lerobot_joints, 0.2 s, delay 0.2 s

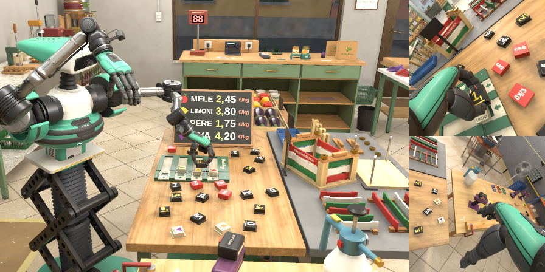R joints 123 36 -66 84 -101 106 -136, 516 -153 462, 0 0 -100, 100 0 0, 96, tips 15 -12 123, 21 106 124, 4 106 125, -13 107 122, -28 104 102. L joints 91 69 -90 121 47 -85 92, 496 291 85, 2 0 -100, -81 -59 -2, 32, tips 15 -24 124, 24 -70 125, 6 -70 125, -10 -42 56, -22 -42 51. Torso joints 250. Base. Camera 1392 -972 775, -54 77 -35, 82 58 2
{"right_j1.pos": 122.6, "right_j2.pos": 35.6, "right_j3.pos": -65.8, "right_j4.pos": 83.6, "right_j5.pos": -101.3, "right_j6.pos": 106.4, "right_j7.pos": -135.6, "right_grip.pos": 100, "right_thumb_x.pos": 14.9, "right_thumb_y.pos": -12.0, "right_thumb_z.pos": 123.1, "right_index_x.pos": 21.1, "right_index_y.pos": 105.6, "right_index_z.pos": 124.2, "right_middle_x.pos": 3.9, "right_middle_y.pos": 106.3, "right_middle_z.pos": 125.3, "right_ring_x.pos": -12.6, "right_ring_y.pos": 106.7, "right_ring_z.pos": 121.6, "right_little_x.pos": -28.2, "right_little_y.pos": 104.4, "right_little_z.pos": 102.2, "left_j1.pos": 90.5, "left_j2.pos": 68.7, "left_j3.pos": -90.3, "left_j4.pos": 121.0, "left_j5.pos": 46.9, "left_j6.pos": -85.5, "left_j7.pos": 91.7, "left_grip.pos": 33, "left_thumb_x.pos": 15.0, "left_thumb_y.pos": -23.5, "left_thumb_z.pos": 124.1, "left_index_x.pos": 23.7, "left_index_y.pos": -70.3, "left_index_z.pos": 125.3, "left_middle_x.pos": 5.9, "left_middle_y.pos": -70.4, "left_middle_z.pos": 125.0, "left_ring_x.pos": -9.9, "left_ring_y.pos": -42.4, "left_ring_z.pos": 56.1, "left_little_x.pos": -21.8, "left_little_y.pos": -41.6, "left_little_z.pos": 51.2, "t1.pos": 250.3, "forward.pos": 0.0, "left.pos": 0.0, "turn_left.pos": 0.0}

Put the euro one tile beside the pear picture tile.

{"right_j1.pos": 122.8, "right_j2.pos": 35.4, "right_j3.pos": -65.8, "right_j4.pos": 83.4, "right_j5.pos": -101.3, "right_j6.pos": 106.5, "right_j7.pos": -135.7, "right_grip.pos": 100, "right_thumb_x.pos": 14.9, "right_thumb_y.pos": -12.0, "right_thumb_z.pos": 123.1, "right_index_x.pos": 21.1, "right_index_y.pos": 105.6, "right_index_z.pos": 124.3, "right_middle_x.pos": 3.9, "right_middle_y.pos": 106.3, "right_middle_z.pos": 125.3, "right_ring_x.pos": -12.6, "right_ring_y.pos": 106.7, "right_ring_z.pos": 121.6, "right_little_x.pos": -28.2, "right_little_y.pos": 104.3, "right_little_z.pos": 102.2, "left_j1.pos": 90.2, "left_j2.pos": 68.3, "left_j3.pos": -95.0, "left_j4.pos": 134.2, "left_j5.pos": 44.0, "left_j6.pos": -91.2, "left_j7.pos": 102.8, "left_grip.pos": 18, "left_thumb_x.pos": 17.1, "left_thumb_y.pos": -44.5, "left_thumb_z.pos": 118.1, "left_index_x.pos": 22.7, "left_index_y.pos": -59.3, "left_index_z.pos": 122.3, "left_middle_x.pos": 5.9, "left_middle_y.pos": -60.4, "left_middle_z.pos": 122.0, "left_ring_x.pos": -10.2, "left_ring_y.pos": -43.6, "left_ring_z.pos": 55.4, "left_little_x.pos": -21.3, "left_little_y.pos": -41.0, "left_little_z.pos": 51.8, "t1.pos": 248.8, "forward.pos": 0.0, "left.pos": 0.0, "turn_left.pos": 0.0}
